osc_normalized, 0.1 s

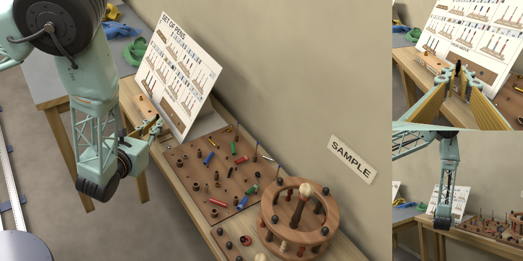R 750 -88 49, 74 62 -26, 64 -77 1, 11. Camera 453 -895 869, 35 61 -71, 87 -49 0

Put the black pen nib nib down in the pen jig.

[-0.002, -0.001, 0.014, 0.000, 0.000, 0.000, 1.00]
